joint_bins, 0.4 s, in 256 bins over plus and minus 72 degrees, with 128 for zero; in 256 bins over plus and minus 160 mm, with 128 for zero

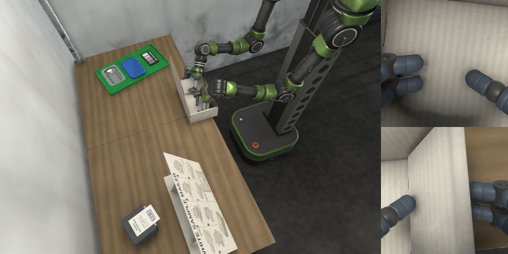R joints -2 3 104 39 -75 81, 608 -138 33, 57 -1 -82, -2 -100 0, 48, tips 0 -37 134, 12 28 131, -12 28 131. L joints -18 10 96 29 -73 98, 598 29 8, 43 6 -90, 1 -100 -7, 39, tips 0 29 130, 12 -27 131, -12 -27 131. Torso joints 632. Base. Camera 856 775 1114, -13 -50 -86, -94 34 -5

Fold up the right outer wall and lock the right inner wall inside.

128 128 127 128 129 128 83 128 128 128 128 125 128 128 125 128 128 128 128 128 128 128 81 128 128 128 128 128 128 128 128 128 128 128 128 128
